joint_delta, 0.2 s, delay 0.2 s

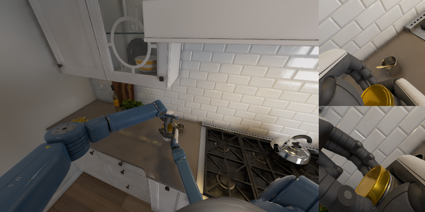R joints -5 0 11 104 -11 -12 99, 766 -355 139, 91 41 -8, 41 -91 0, 21, tips 19 38 175, 29 89 176, 6 71 174, -17 80 172, -39 124 155. L joints 79 -9 -93 68 58 -52 39, 716 -378 194, -1 -2 -100, -67 74 -1, 77, tips 22 -15 176, 33 -113 178, 8 -114 177, -15 -61 79, -31 -60 72. Torso joints 598. Camera 140 -41 818, 76 -35 -54, -41 -91 0

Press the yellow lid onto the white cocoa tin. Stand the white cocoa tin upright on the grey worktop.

R500500498514496477496482t504523494i500490497m499500500r500499500l500501500 L487499493494485511504485t502468496i499514498m501515497r500500499l501501500
